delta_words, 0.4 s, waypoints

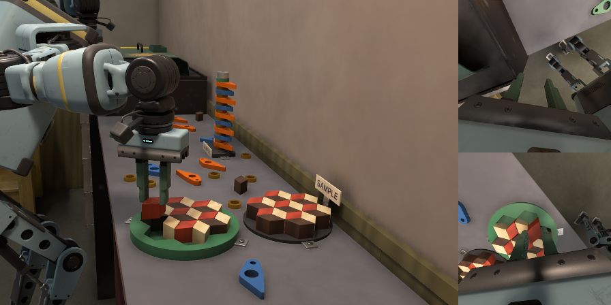R -117 315 737, 1 100 0, -98 1 22, 26. L -491 200 1642, 0 100 1, -32 1 -95, 43. Base. Camera 401, 1 30 95, 100 -5 0

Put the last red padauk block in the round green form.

R right 1 down 6 tipaway 0 close 4 L right 0 B500500500
